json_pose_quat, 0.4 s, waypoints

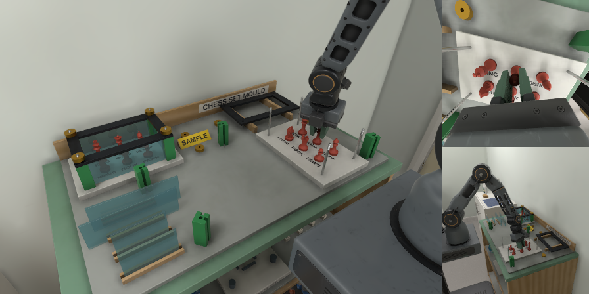R 438 -153 74, 14 -26 -96, -92 -39 -2, 16. Base. Camera 10 418 495, 70 -41 -58, -52 -86 -1
{"arm": {"position": [0.438, -0.153, 0.074], "rotation": [0.072, 0.824, -0.546, 0.130], "gripper": 0.016}, "base": [0.000, 0.000, 0.000]}

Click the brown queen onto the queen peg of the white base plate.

{"arm": {"position": [0.438, -0.153, 0.076], "rotation": [0.073, 0.822, -0.550, 0.130], "gripper": 0.041}, "base": [0.000, 0.000, 0.001]}
